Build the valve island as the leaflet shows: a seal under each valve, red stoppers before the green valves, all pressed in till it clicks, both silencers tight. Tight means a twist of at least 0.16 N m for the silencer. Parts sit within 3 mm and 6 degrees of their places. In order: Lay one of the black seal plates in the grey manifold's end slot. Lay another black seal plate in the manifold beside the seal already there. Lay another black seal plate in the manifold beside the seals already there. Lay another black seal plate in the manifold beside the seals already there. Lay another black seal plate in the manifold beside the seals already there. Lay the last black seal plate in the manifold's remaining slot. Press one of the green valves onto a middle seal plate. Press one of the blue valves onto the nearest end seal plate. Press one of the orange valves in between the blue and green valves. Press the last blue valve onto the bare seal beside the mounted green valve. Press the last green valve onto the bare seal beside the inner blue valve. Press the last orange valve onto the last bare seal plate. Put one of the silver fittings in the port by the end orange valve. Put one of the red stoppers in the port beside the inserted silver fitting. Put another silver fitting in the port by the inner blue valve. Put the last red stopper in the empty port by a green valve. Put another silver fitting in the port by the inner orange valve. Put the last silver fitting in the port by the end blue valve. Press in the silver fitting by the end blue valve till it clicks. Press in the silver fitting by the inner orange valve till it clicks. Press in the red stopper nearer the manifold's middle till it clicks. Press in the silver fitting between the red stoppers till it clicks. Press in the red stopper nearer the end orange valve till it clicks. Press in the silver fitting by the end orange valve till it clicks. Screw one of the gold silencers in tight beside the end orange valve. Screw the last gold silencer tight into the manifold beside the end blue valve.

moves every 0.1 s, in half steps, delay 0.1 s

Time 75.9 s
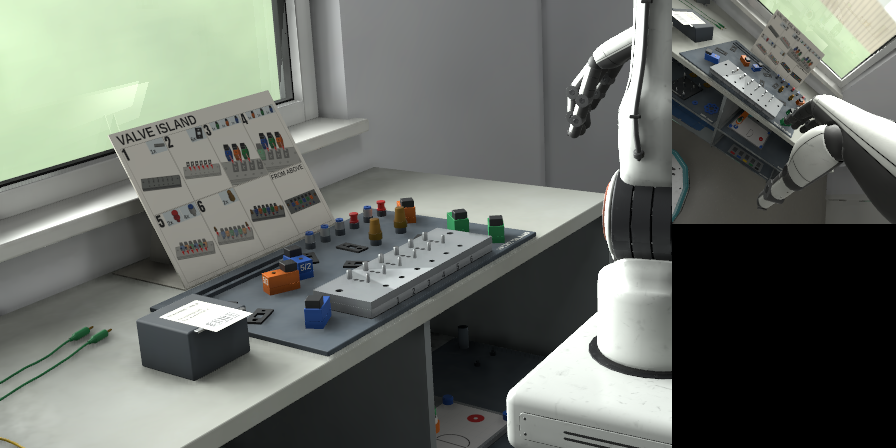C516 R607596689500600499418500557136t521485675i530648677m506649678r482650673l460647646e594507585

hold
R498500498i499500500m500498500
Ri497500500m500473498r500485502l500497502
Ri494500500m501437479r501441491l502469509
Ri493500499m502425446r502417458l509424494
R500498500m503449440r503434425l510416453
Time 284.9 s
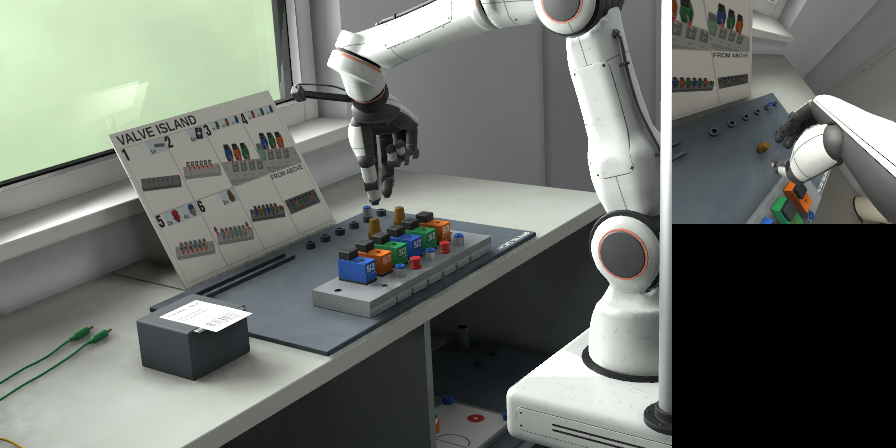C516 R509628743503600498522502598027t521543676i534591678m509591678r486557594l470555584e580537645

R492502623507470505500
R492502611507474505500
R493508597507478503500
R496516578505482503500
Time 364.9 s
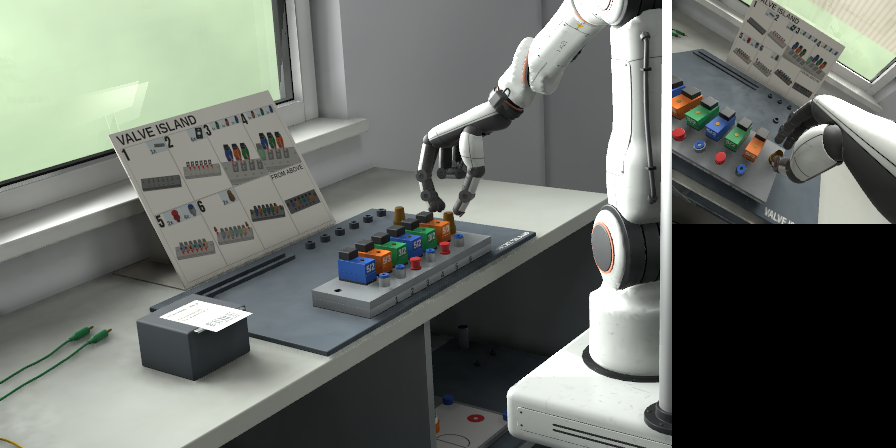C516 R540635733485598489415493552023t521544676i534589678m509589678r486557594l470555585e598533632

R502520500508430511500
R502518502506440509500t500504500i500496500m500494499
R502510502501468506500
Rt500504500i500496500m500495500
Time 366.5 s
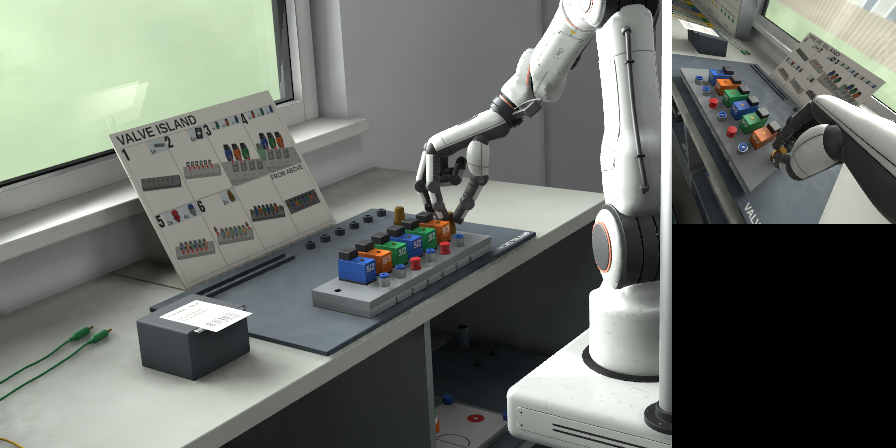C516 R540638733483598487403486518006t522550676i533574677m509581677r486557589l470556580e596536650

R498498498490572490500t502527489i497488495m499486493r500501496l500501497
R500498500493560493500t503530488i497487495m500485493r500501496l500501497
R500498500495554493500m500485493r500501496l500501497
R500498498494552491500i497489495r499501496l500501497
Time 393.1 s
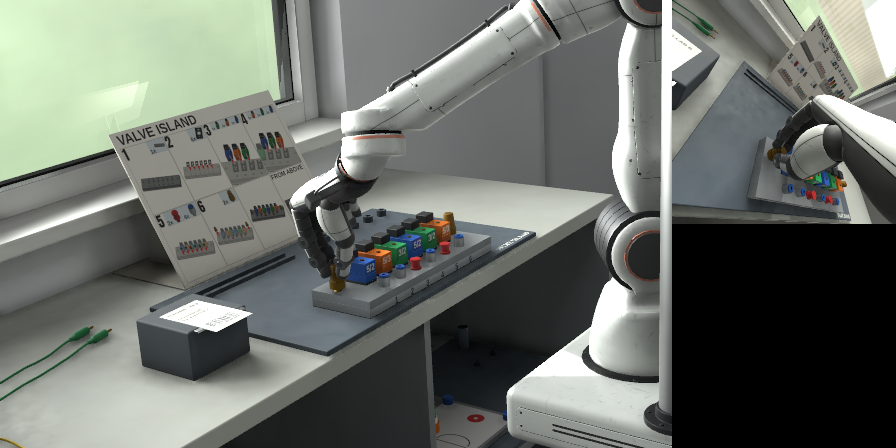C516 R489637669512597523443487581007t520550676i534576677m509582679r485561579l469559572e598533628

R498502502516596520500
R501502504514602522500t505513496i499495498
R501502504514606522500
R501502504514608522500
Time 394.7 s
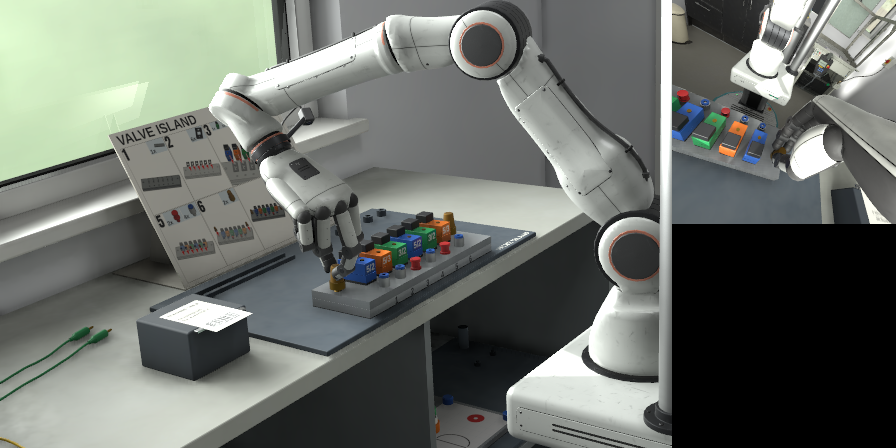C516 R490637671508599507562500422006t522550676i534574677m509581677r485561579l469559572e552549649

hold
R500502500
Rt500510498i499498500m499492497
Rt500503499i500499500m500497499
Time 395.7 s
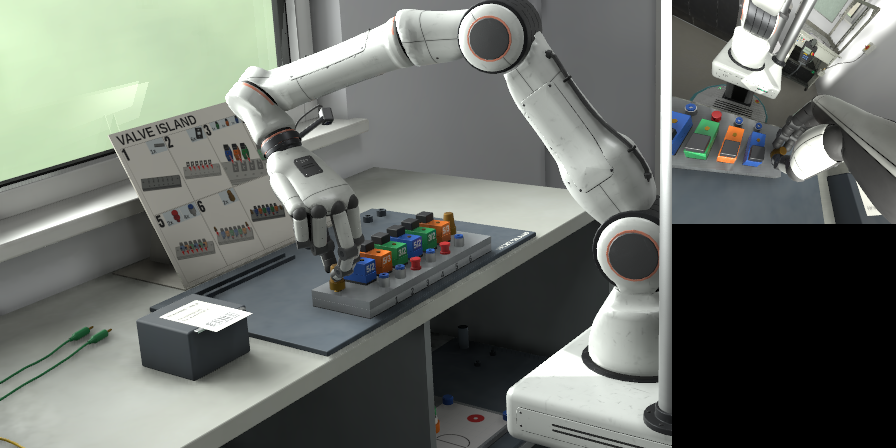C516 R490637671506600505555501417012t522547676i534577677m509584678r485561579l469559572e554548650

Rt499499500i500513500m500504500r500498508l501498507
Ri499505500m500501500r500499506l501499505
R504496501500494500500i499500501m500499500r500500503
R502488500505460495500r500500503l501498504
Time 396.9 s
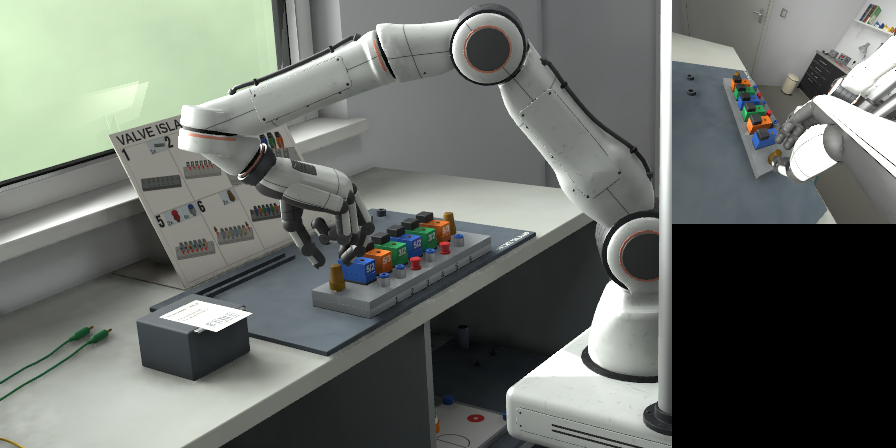C516 R488632670512597522597484519023t521544676i534589678m509588678r486558593l469555585e549548634

R502498498491394475500
R502498498489394475500
R503498495489394475500
R503498495489394475500
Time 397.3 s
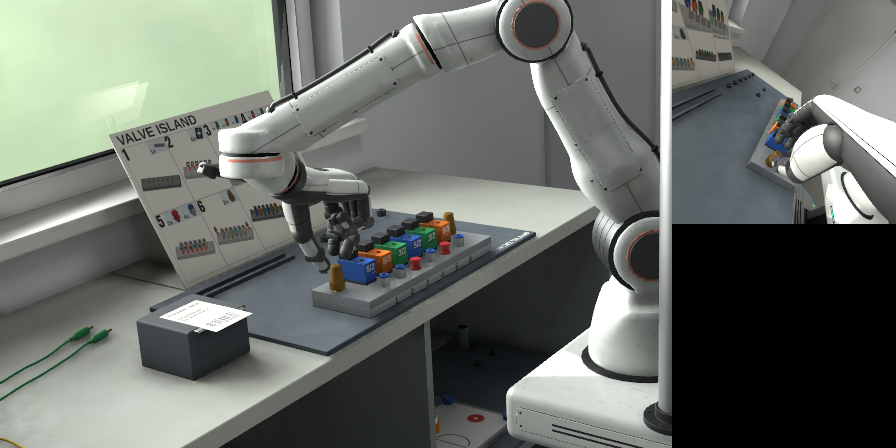C516 R488632670513596524550473582023t521544676i534589678m509588678r486558593l469555585e563540627

R503498495490398477500
R504498497488400480500
R506498499487404482500
R506498499485406484500
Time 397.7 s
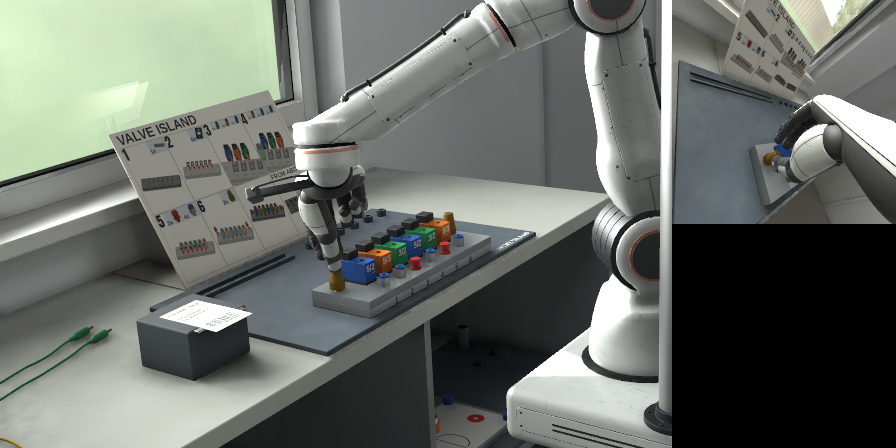C516 R488633669513596525474479594023t521544676i534589678m509588678r486558593l469555585e587534628

R506496501486422488500
R506496501489442494500
R505498503491454497500
R505498503491456497500
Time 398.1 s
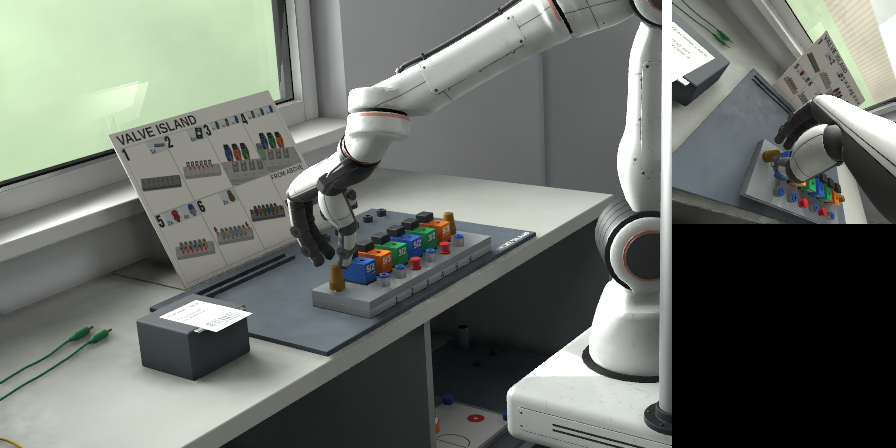C516 R489633669511597522425494566023t521544676i534589678m509588678r486558593l469555585e606533627

R505500503491456496500
R505500503491460497500
R503502504492464499500
R503502504492466499500
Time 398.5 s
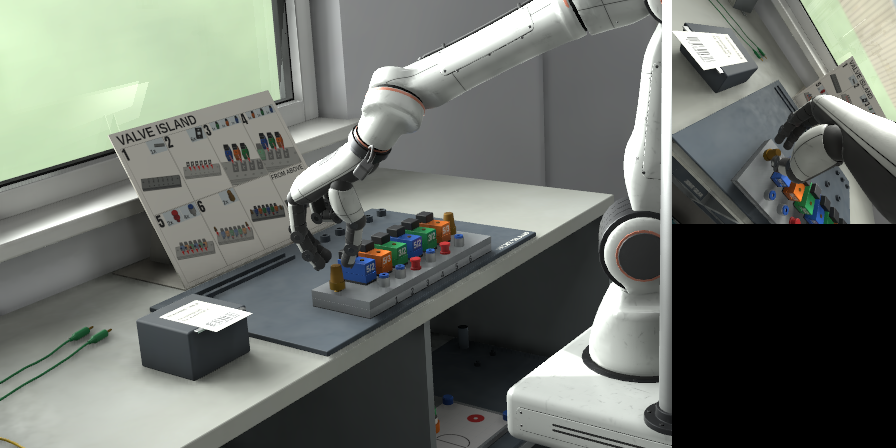C516 R489633669509598519408501538023t521544676i534589678m509588678r486558593l469555585e611534625

R502504502493466497500
R502504502493466497500
R500504502493468497500
R501504504491466497500
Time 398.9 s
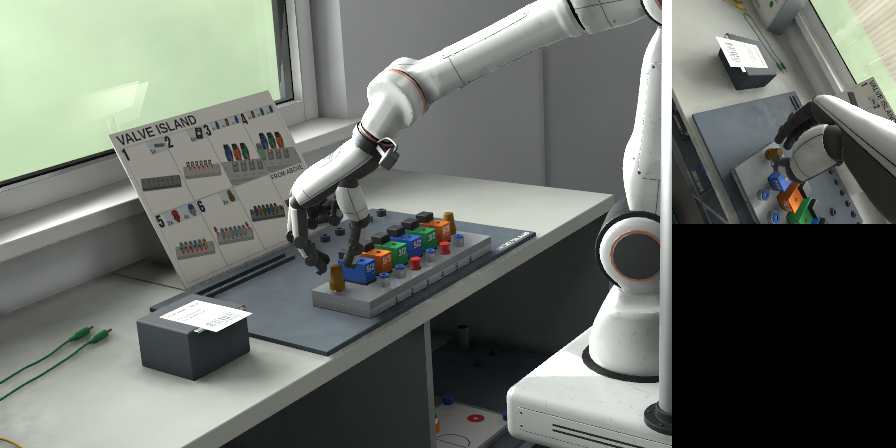C516 R489635669507598517401504513023t521544676i534589678m509588678r486558593l469555585e609534624

R502508502491462497500
R502510502494462499500
R502510502494460499500
R503510504491460497500
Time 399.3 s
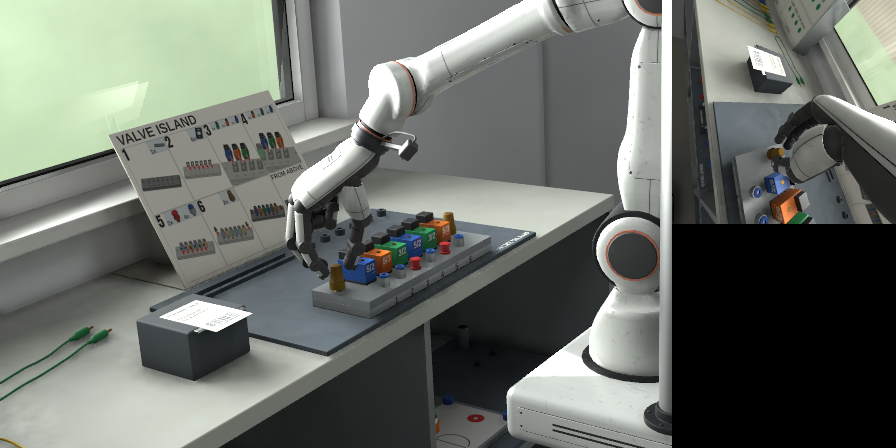C516 R489636669505599514401507486023t521544676i534589678m509588678r486558593l469555585e604533625

R501508504493466497500t500503500i500495500m500496500
Rt500504500i500494500m500495500
Ri500494500m500495500
R502500500498500500500t500498500i500494500m500495500
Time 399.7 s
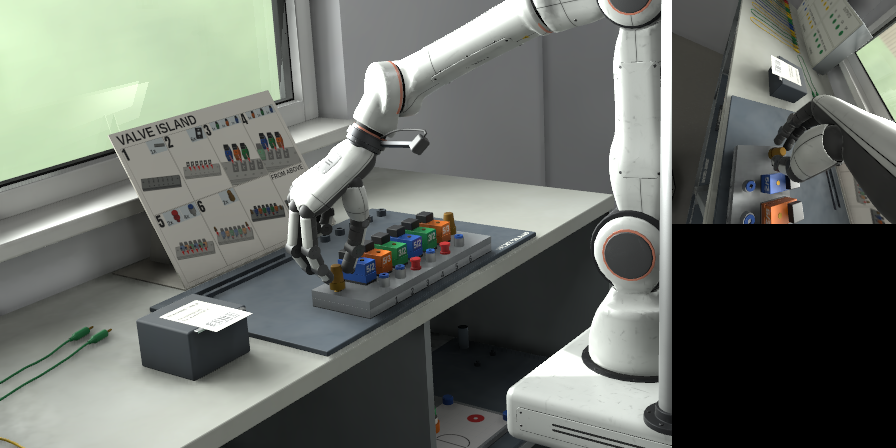C516 R489638670503599511407507463017t521546676i534585678m509585678r486558593l469555585e598533629

Rt500498500i500494500m500495500
Ri500493499m500495500
Rt500501500i500498499m500499499
Rt501505499i499498499m500498499r500500499l501501499
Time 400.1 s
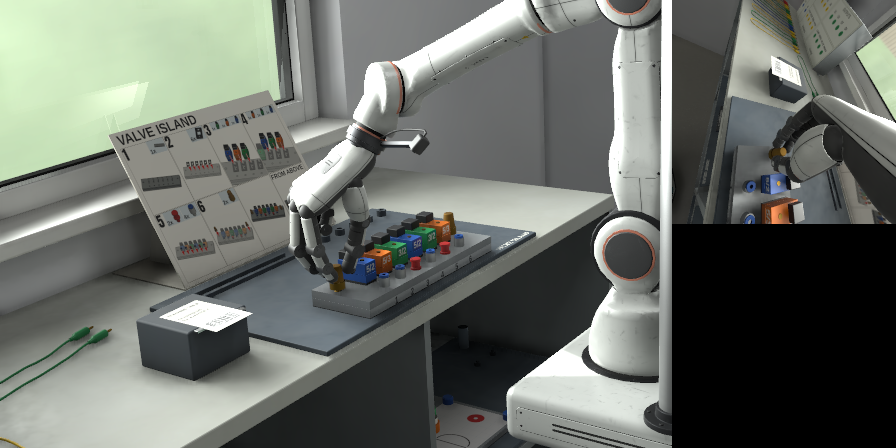C516 R489638669503599510407507463012t521545676i534577678m509580679r486558593l469555585e597533629

Rt501510498i499496499m500496498r500500496l501501496
Rt501512497i499494498m499494497
R502498500500506500500t501509498i499495498m499495498r500500496l501501496
R502498500502522502500t501510498i499494498m500494498r500500496l501501496
R502500500505534503500r500501496
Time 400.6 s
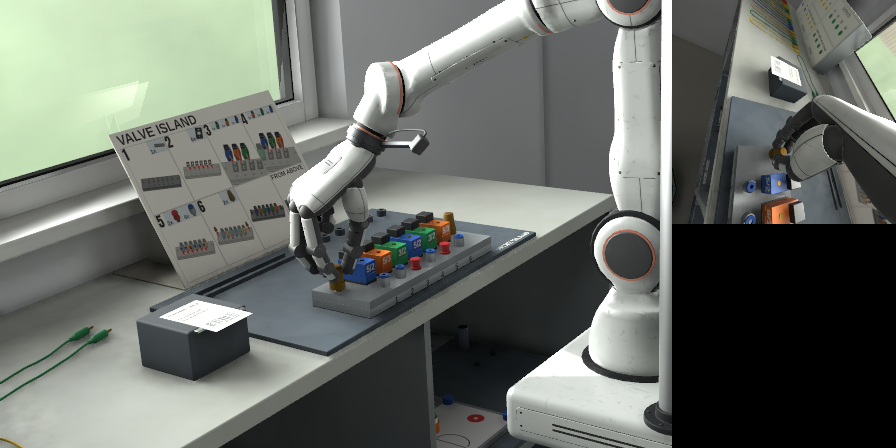C516 R489638669503599510407507465009t521548676i534576678m508580678r486558589l470556581e598533629

R502500498507538503500t501510497m500493497r500501496l500501497
R502500498507538503500t501512497i498494498m499492497r500501496l500501497
R502500498507538503500t502513496i498493498m499491496r500501496l500501497
R502500498507536503500r499501496l500501497
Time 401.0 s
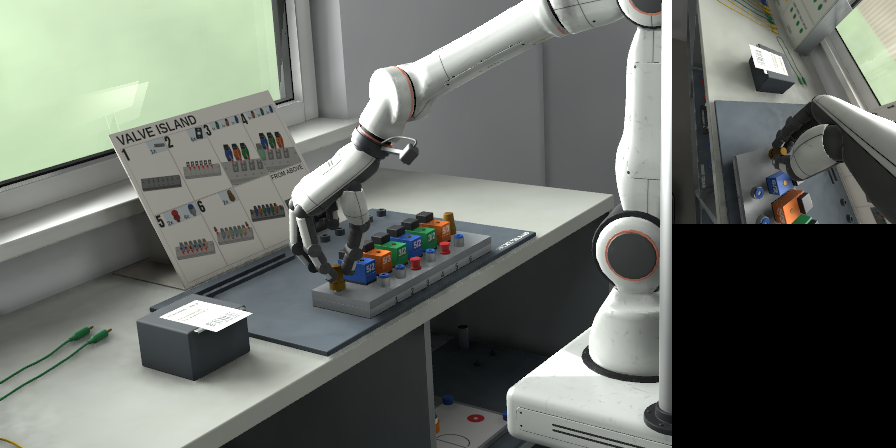C516 R489638669505599513401506491008t521548676i534576678m509580678r486559584l470558576e604533625

R502500498507534503500t502514496i498492497m500490496r499501497
R502500500507532503500r499502498l500501498
R502500500507530505500t503514496m499489495
R502502498507530505500
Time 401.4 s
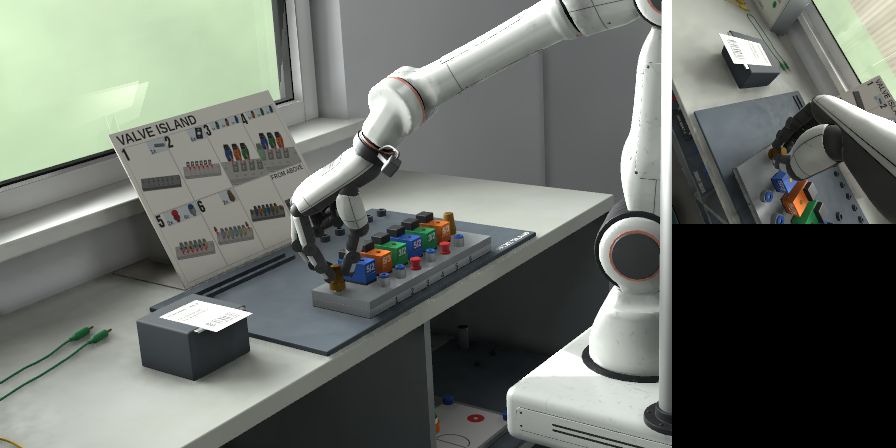C516 R489638669506599515402504517008t520549676i534575678m509580679r486560580l469559573e608534624

R502502498507532503500
R502502498507532503500
R502502500507536503500
R502502500507540505500
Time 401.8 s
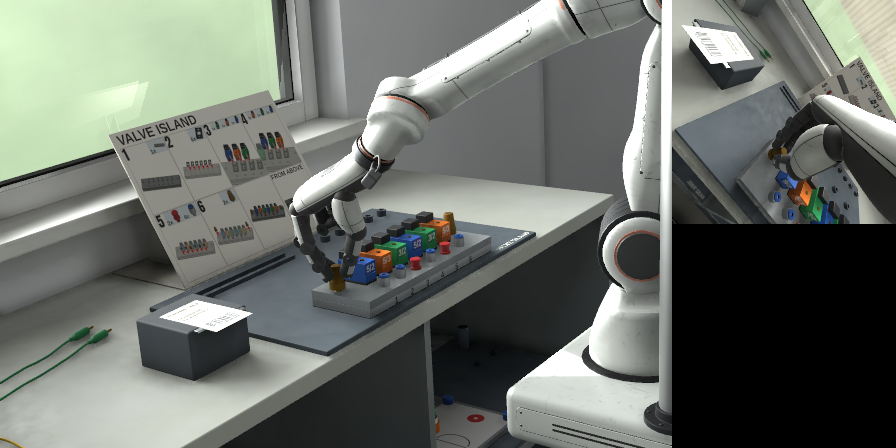C516 R489638669507598518408499540007t520549676i534575678m509580679r485561579l469560572e609534625

R500502500509544506500
R500500500511544506500
R500500500511548506500
R500502500512562510500
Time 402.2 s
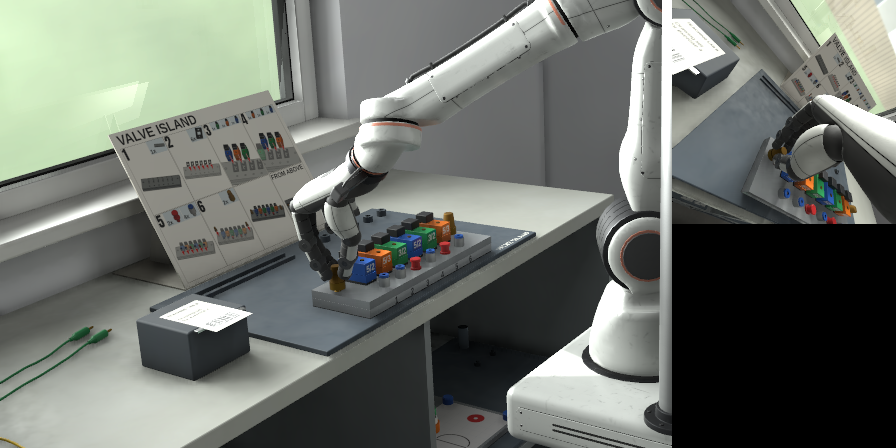C516 R489638669508597521425492566007t520549676i534575678m509580679r485561579l469560572e605533627

R498502500513580514500
R498500500513592516500
R498502502514600520500
R498502502514604522500t505513497m500487494
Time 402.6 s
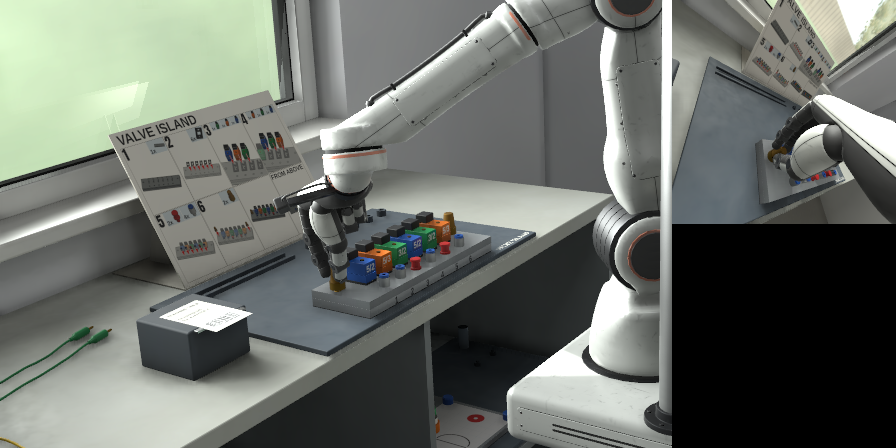C516 R489638670510597524473480594007t520549676i534575678m509580679r485561579l469560572e588534628

R500502502514608522500
R501502504512606522500m499488495
R501502504512606522500
R501502504510606523500
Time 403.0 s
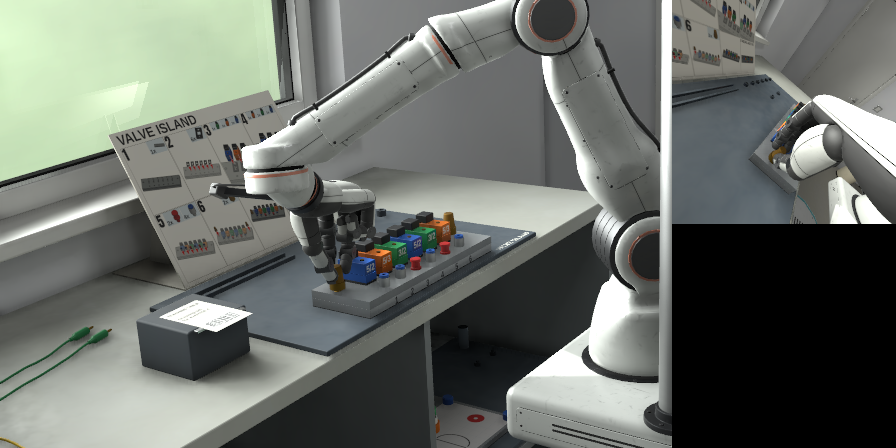C516 R489637670511596525550473582007t520549676i534574678m509581679r485561579l469560572e563540627

R502502502510606523500m500487494
R502502502509606525500m500488494
R503504504507606525500
R503502504501604526500
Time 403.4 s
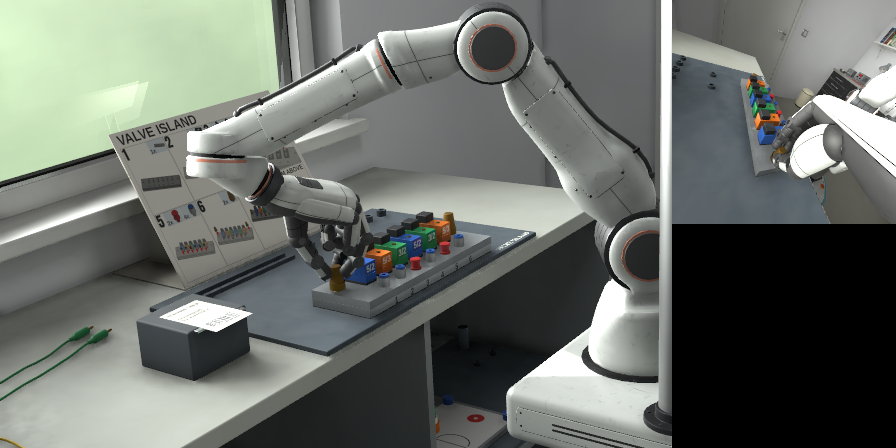C516 R489637670513596523597483518006t522549676i534575678m509580678r485561579l469560572e548549634

R503502506493602528500
R505502507487596527500
R503502508484596525500
R503502506486584521500
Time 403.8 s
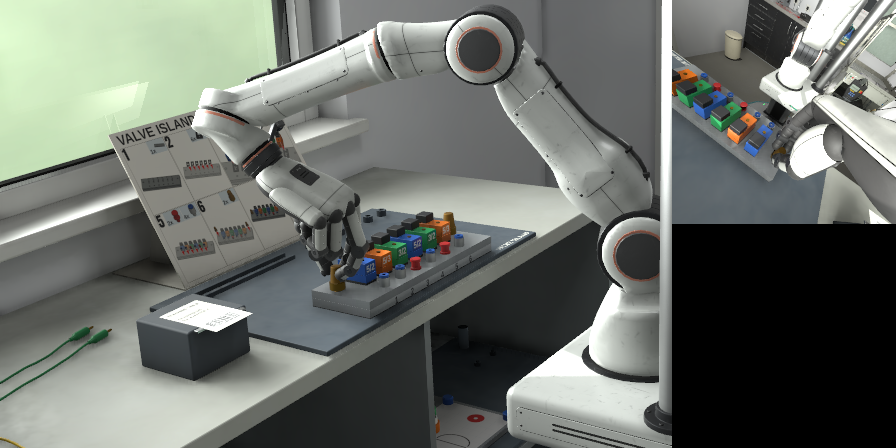C516 R490637670509599513584499446007t522549677i534574677m509580678r485561579l469560572e549550645

R501502504490550514500
hold
R498502502499502504500
hold
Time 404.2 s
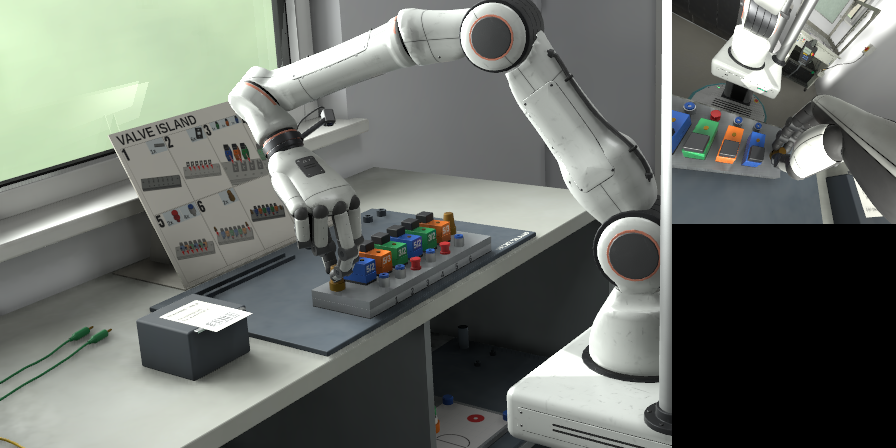C516 R490638670504600504556501417007t523549677i534574677m509580678r485561579l469560572e555548650

Rt500510497i499497499m499491496
Rt500503499i500499500m500497499
Rt500499500i500501500m500501500
Rt500498500m500501500
Rt500498500i499501500m500502500
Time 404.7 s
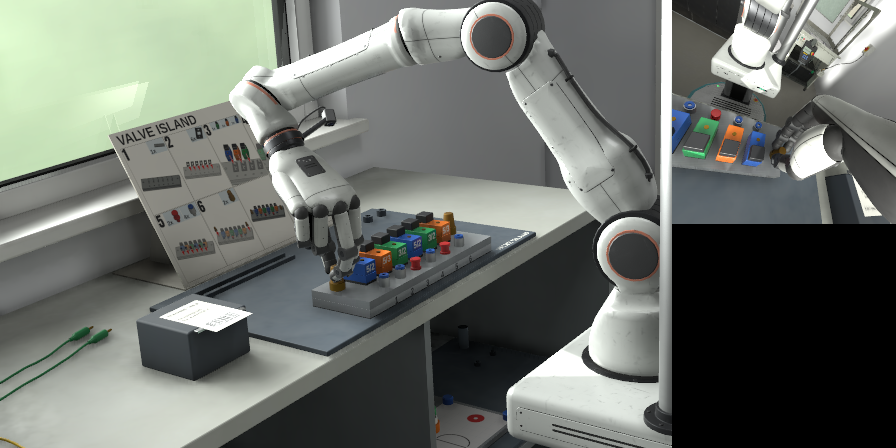C516 R490638671503600503556501417009t523548677i534576678m509581679r485561579l469560572e555547650

Rt500497500i500502500m500502500
Rt500494500i501509500m500507499r500499502l500499502
Rt499496500i501515500m500508499r500499505l501498505
Rt499500500i500513500m500505500r500499505l502496506
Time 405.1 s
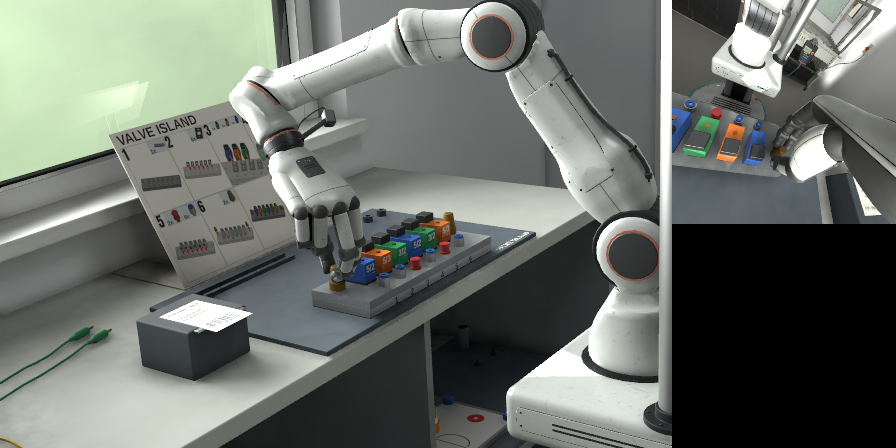C516 R489638671503600503556501417020t523543677i535582678m509587678r486560581l468559573e555547650

Ri499504500m500501500r500498509l501498507
R504496499502492500500i499498500m500499500r500500505
R502486498507462493500r500501504l500501504
R499476496511432484500m500499500r500500503l501500502
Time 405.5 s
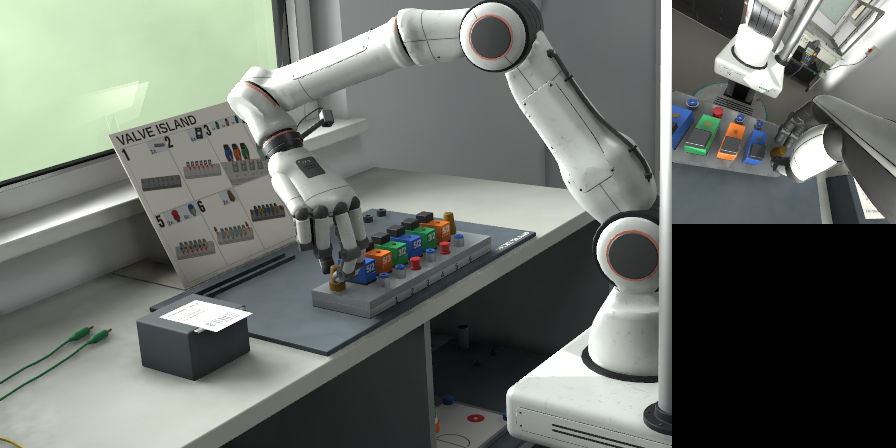C516 R490638671504600505561502421024t522544677i534589678m509590678r486559589l469556581e555547649

R495476493513420479500l501500502
R494482491512418475500r500499502
R494486491511418474500r500499502l500499501
R495492493506410475500l500499501
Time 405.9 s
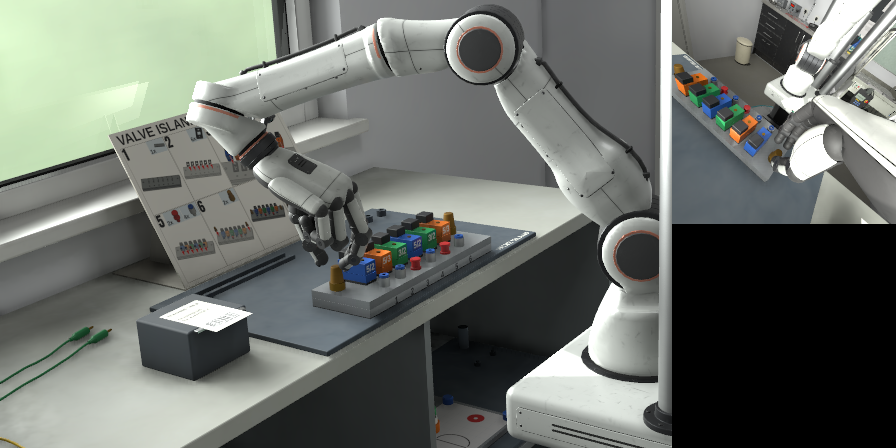C516 R489633670511598516595495468023t522544677i534589678m509589678r486558593l470556584e548550642

R497496496499400472500
R502498498495396472500
R502500498491394473500
R502498498489394474500
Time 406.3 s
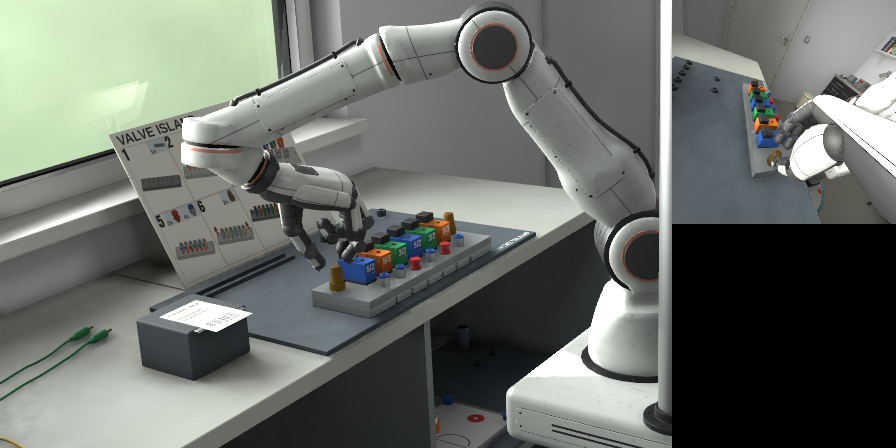C516 R488632670514596523588477541024t522544677i534589678m509589678r486557594l469555585e549548632

R502498498489396474500
R502498498489394474500
R504498497487394476500
R504498497487396476500
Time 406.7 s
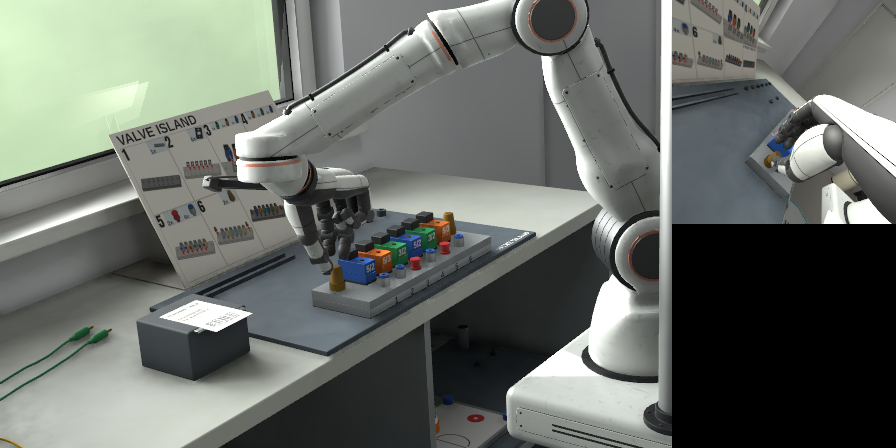C516 R488632670515596525527472592024t522544677i534589678m509589678r486557594l469555585e566539627

R504496497488398478500
R504496497486402480500
R506496499483406483500
R506498499483418487500
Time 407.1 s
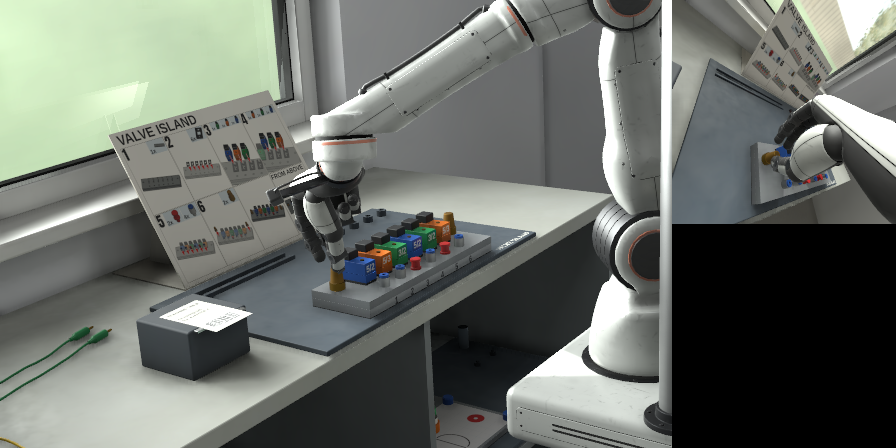C516 R488633669514596525453484587023t522544677i534589678m509589678r486557594l469555585e591533628

R506496501486436492500
R507498503489450496500
R505498505489454496500
R505498505489454496500
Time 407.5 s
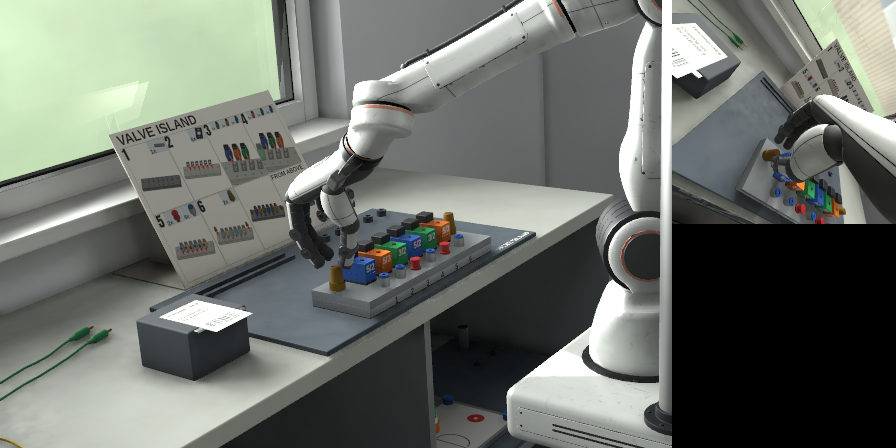C516 R489633669512597522418497557023t522544677i534589678m509589678r486557594l469555585e606533627

R505500503489458498500
R503502504492462499500
R503502504494466499500
R503502504493466497500
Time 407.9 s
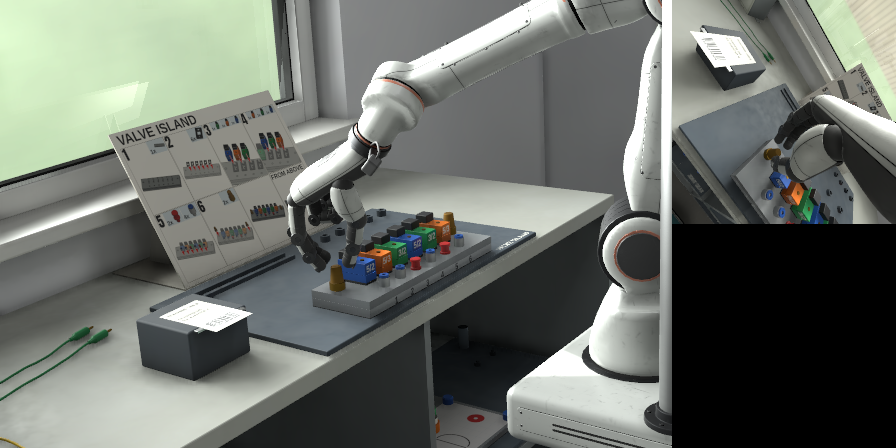C516 R489634669509598519405503530023t522544677i534589678m509589678r486557594l469555585e610534625

R503502504491464497500
R501504504491464497500
R501508504491464497500
R502510502491462497500
